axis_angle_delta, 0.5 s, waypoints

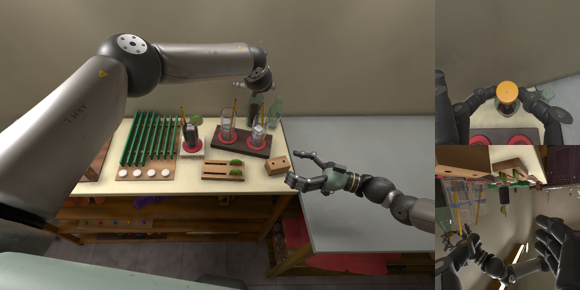R 519 -187 151, 28 96 -9, -96 28 0, 84, tips 0 -52 145, 23 49 147, 0 50 147, -23 49 146. L 817 -55 234, 76 -10 -64, -18 -98 -6, 25, tips 0 22 144, 23 -93 137, 0 -21 146, -23 -93 137. Base. Head 8 52. Camera 131 8 723, 61 9 -79, 14 -99 0

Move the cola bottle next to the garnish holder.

right position: 0.0 0.0 0.0; gripper: 8.4; thumb: 0.0 -0.1 0.0; index: 0.0 0.0 0.0; middle: 0.0 0.0 0.0; ring: 0.0 0.0 0.0
left position: 0.0 0.0 1.5; gripper: 1.0; thumb: 0.0 -2.6 -1.2; index: 0.0 0.8 0.5; middle: 0.0 3.9 -2.2; ring: 0.0 0.8 0.5
base: 0.0 0.0 0.0
head: 0.2 -0.1
